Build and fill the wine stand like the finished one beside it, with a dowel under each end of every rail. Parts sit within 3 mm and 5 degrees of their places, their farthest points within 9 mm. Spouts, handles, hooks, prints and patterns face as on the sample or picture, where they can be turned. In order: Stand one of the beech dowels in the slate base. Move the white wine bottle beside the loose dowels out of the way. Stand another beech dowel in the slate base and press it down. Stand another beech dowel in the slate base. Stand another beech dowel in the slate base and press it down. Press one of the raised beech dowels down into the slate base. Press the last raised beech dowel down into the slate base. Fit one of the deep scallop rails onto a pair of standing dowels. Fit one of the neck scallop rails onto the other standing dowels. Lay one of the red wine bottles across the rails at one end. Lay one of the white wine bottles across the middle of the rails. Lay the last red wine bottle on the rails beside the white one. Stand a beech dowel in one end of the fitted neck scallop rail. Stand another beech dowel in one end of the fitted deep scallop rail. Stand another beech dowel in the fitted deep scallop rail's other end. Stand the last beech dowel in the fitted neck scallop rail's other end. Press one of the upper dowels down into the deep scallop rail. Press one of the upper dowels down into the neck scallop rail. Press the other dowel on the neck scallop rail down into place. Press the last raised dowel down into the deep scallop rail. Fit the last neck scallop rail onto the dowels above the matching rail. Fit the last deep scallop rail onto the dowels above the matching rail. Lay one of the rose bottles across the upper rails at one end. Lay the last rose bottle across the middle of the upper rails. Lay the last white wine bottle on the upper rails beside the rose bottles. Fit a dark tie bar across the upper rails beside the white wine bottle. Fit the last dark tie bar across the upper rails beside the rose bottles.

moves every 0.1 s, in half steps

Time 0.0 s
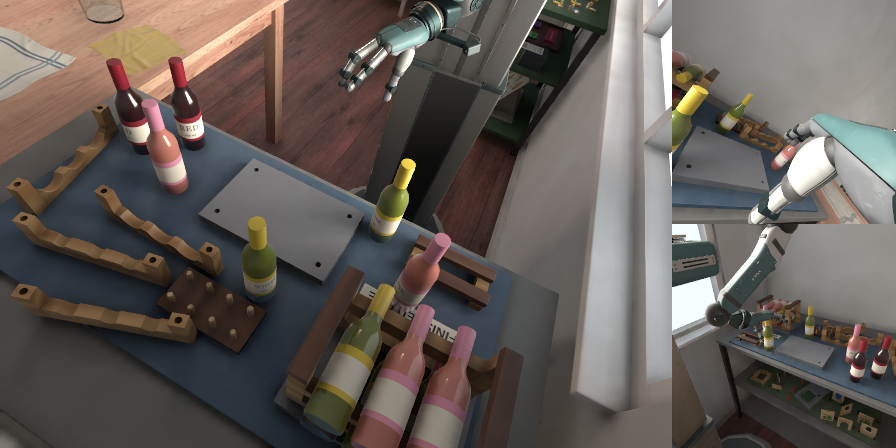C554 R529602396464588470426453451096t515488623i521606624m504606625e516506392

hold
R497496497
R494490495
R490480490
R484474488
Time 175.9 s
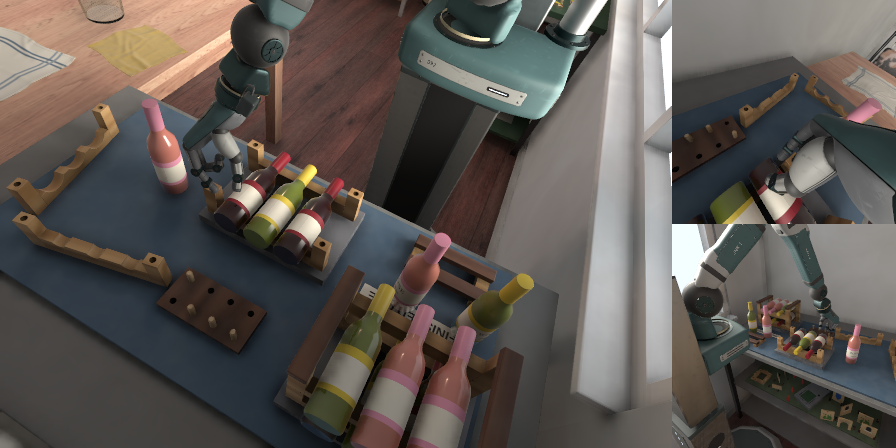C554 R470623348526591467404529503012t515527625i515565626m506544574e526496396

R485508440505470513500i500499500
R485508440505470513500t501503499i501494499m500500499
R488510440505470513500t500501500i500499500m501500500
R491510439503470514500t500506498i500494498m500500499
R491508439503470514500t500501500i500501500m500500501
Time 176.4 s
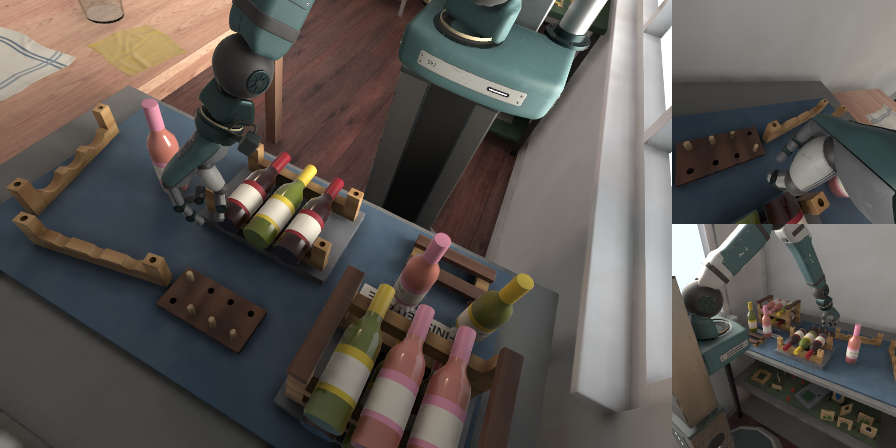C554 R466626333523595478404518478006t515531624i516561625m507544574e524503388

R491508439503472514500i500502500
R492510438505472513500
R494510439506472514500
R497510439505470515500
R497510439505470515500
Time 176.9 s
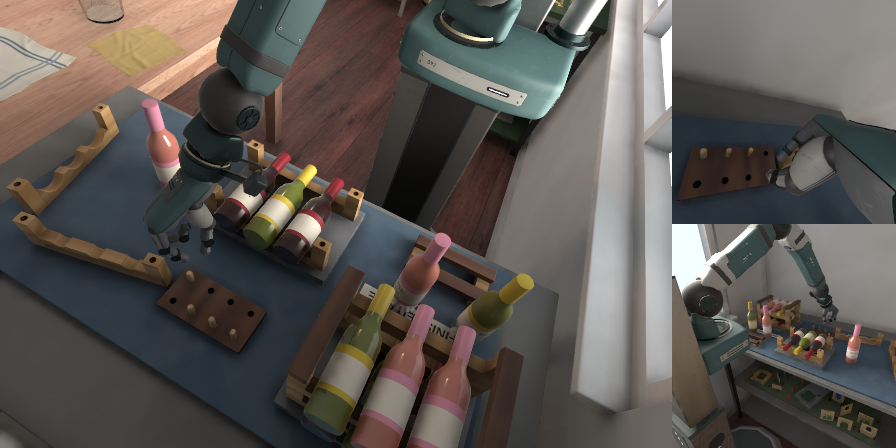C554 R464629318516598488411509454007t515531624i516562625m506544575e523510381

R498516441505472515500
R500524448505472515500
R501536458505472518500
R503544470505472518500
R502546483505478515500
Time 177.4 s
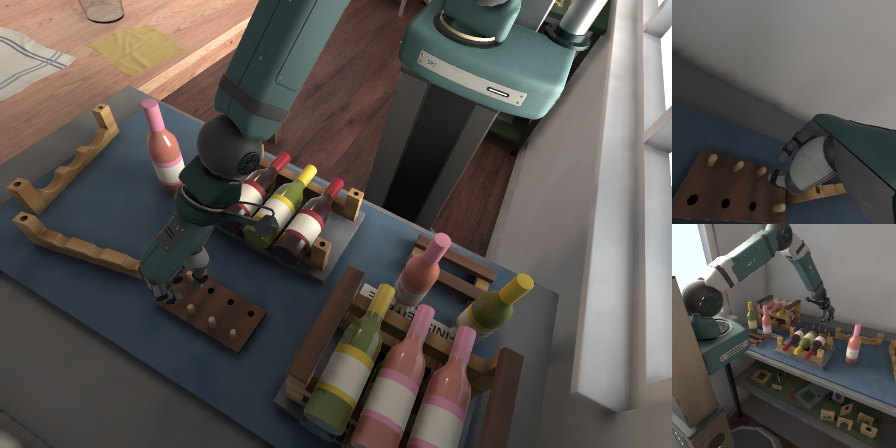C554 R463636307503600496425500434007t515532624i516562625m506544575e522519374

R501540493503484511500
R501526499500490508500
hold
hold
hold
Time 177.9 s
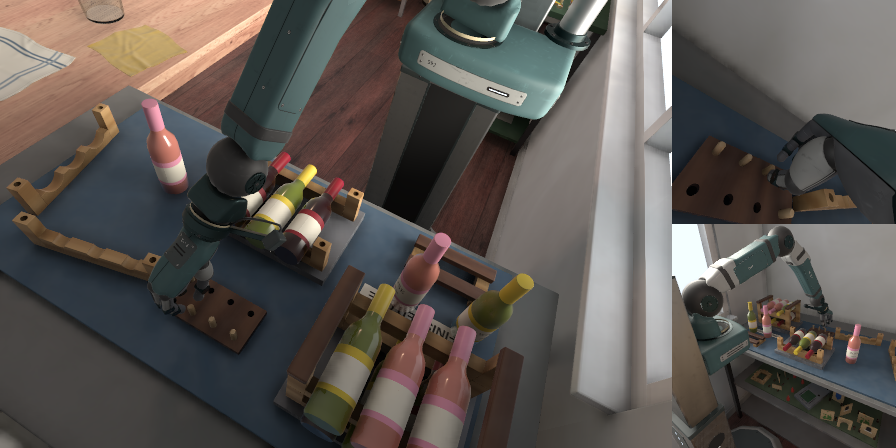C554 R463642306497600497431496428007t515531624i516562625m506544575e521523372

R500508500
R499518499
R499522499
R500518500
R501510501
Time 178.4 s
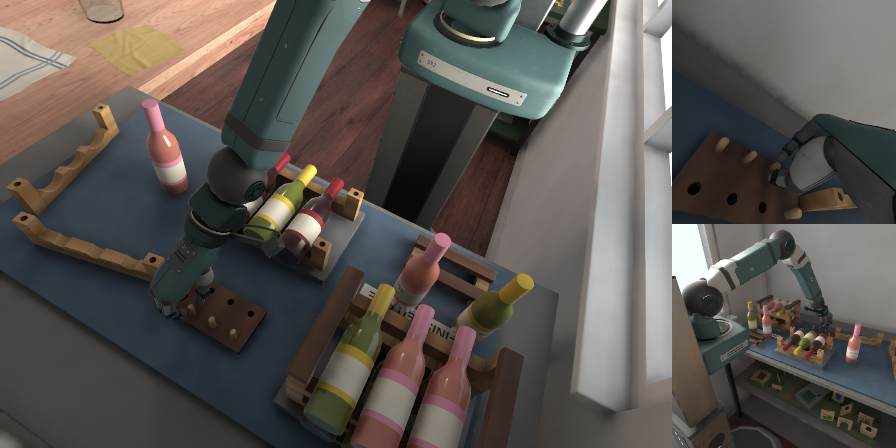C554 R463646306497600497431496428007t515531624i516562625m506544575e520526371

hold
R500502500501500499500
hold
R500500500
Rt500504500i500497500
hold
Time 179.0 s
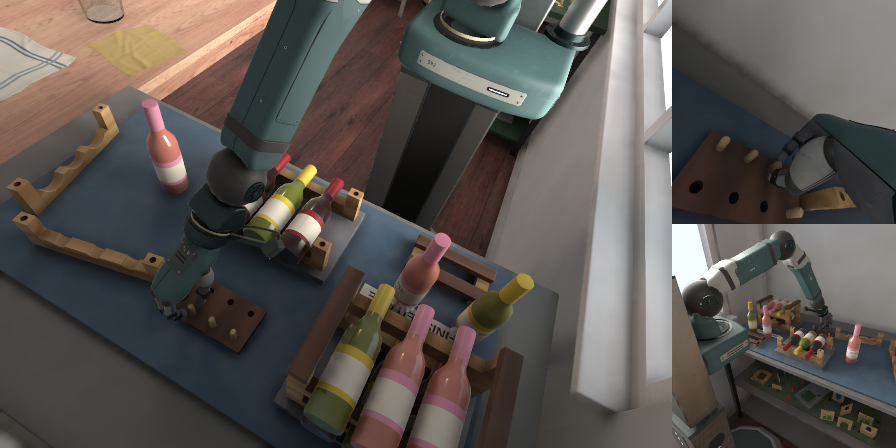C554 R463646306498600498431497428006t515532624i516562625m506544575e520526371

Rt500504500i500497500
Rt500504500i500496500
Rt500504500
Rt500502500i500498500
Rt500503499i500497499m500500499
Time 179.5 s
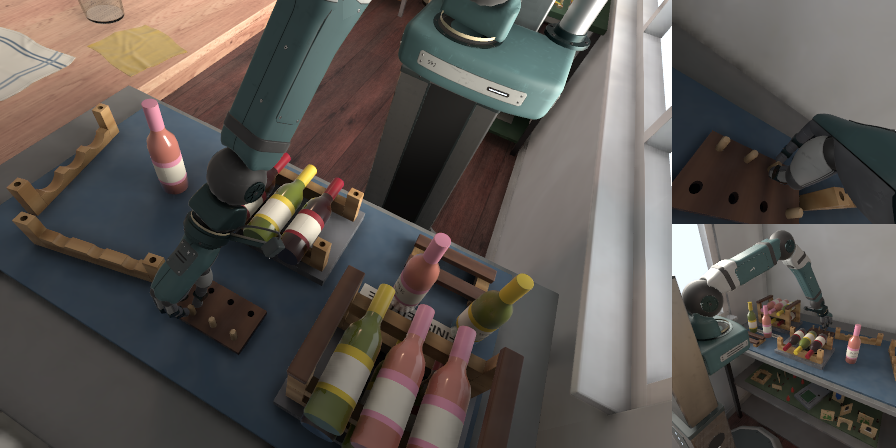C554 R463646306498600498431497428000t515536625i516559626m506544575e520526371

Rt500506497i501493497m500500497
Rt501509496i502491496
Rt501509497m500500497
Rt501510497m500500497
Ri501492498m500500497
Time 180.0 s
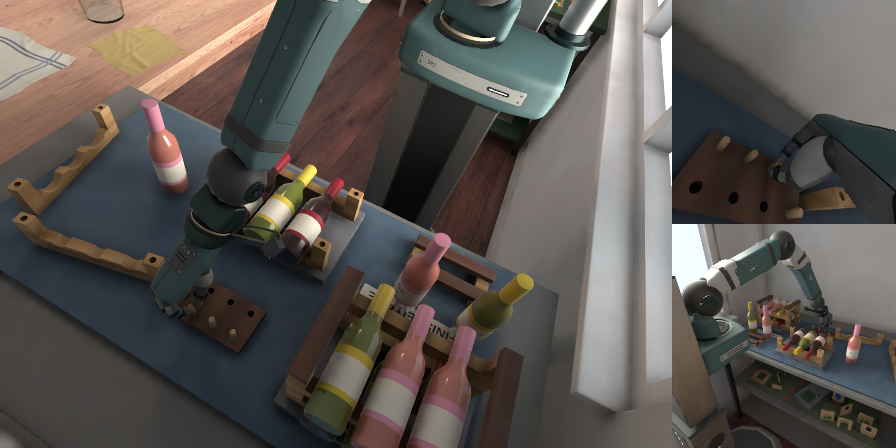C554 R463646306498600498431497428000t515537624i517557624m506544571e520526371

Rm500500497
R500498500m500500497
R500486500
R500472500t502508498m500500497
R500450500
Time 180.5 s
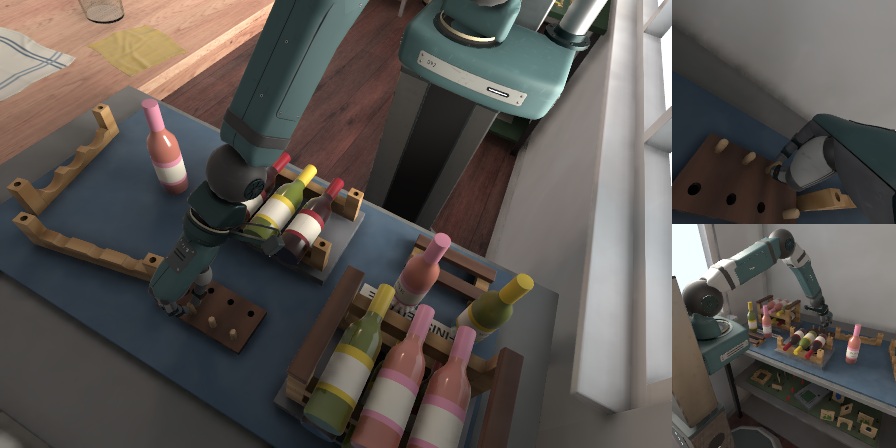C554 R463643306498600498431497428000t515538624i516558625m506544567e521525371

R502434504m500500497
R505420521500502500500
R508418544500504500500m500501497
R514432570500508500500
R516452591500510500500
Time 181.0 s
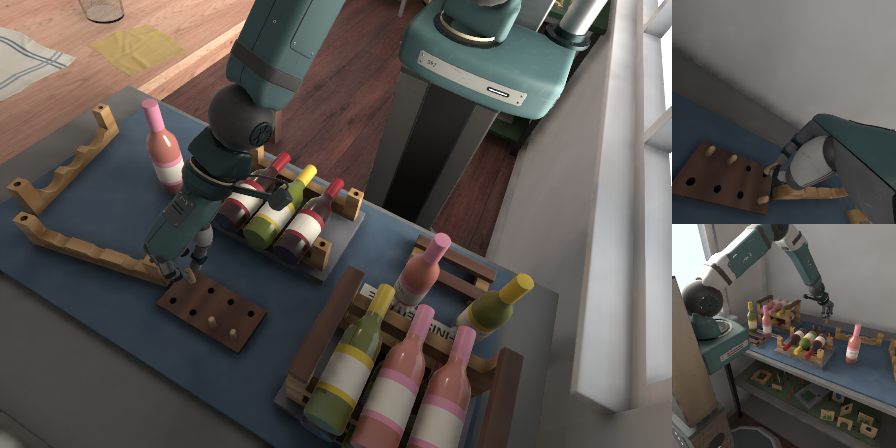C554 R465625314497600497429496430000t515537624i516557625m506545563e526508379

R519472603501512499500
R519484606501512499500
R519494608501514499500
R518496610501514499500
R518498610501514499500
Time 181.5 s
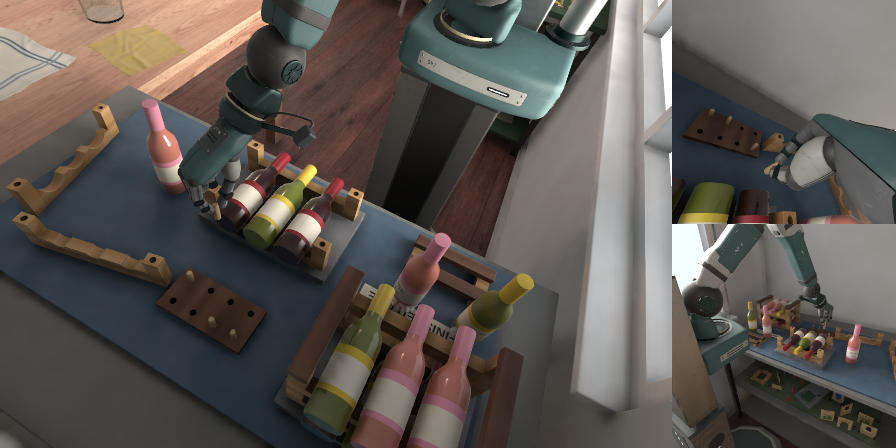C554 R470621340497600497421496439000t515537624i516557625m506545563e530495392

R519498608501516499500
R519498608501518499500
R518498610500518500500
R518498610501518501500
R518498604501518499500
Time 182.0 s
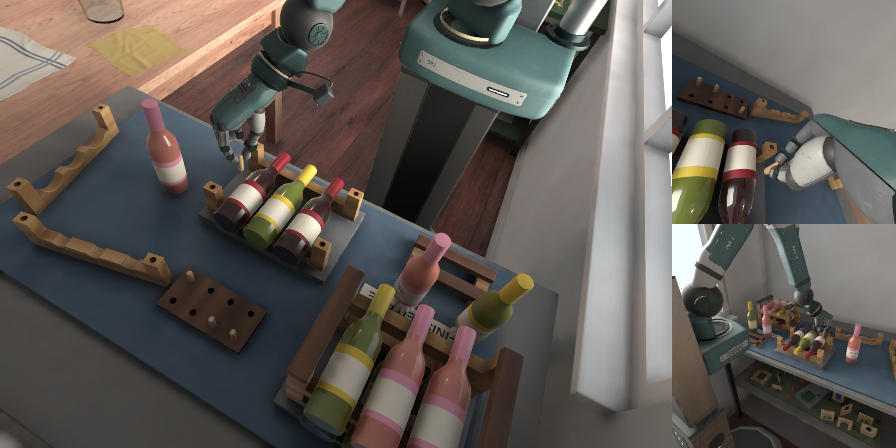C554 R475620367497600498413496452000t515537624i516557625m506545563e532488404

R516500591501518499500
R511504576501516499500
R506506555501512499500
R503508535
R502508518501502501500
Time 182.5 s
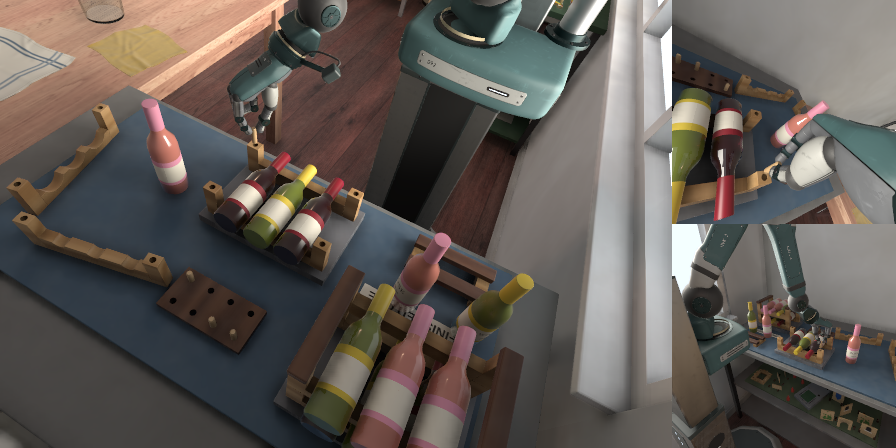C554 R478621384498600499407497462000t515537624i516557625m506545563e533486410

hold
hold
hold
R499504501
R497510500
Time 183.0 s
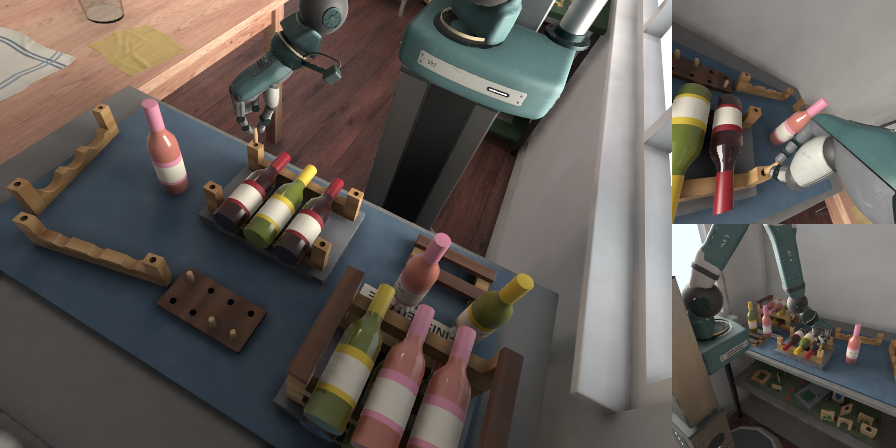C554 R478622385497600499407497462000t515537624i516557625m506545563e532487411

R499512499
R500510500
R500508500
R500508500
Rt503509497
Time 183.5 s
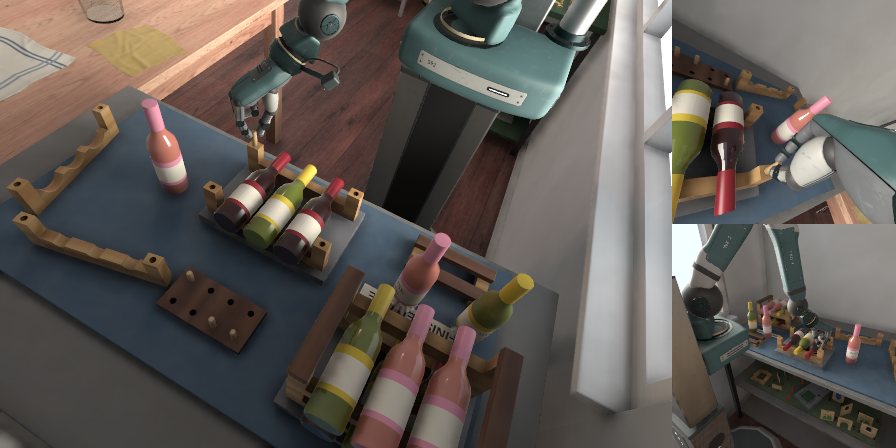C554 R478624385497600499407497462000t515537624i516557625m506545563e529488410

hold
hold
R501504501
R501506501
hold
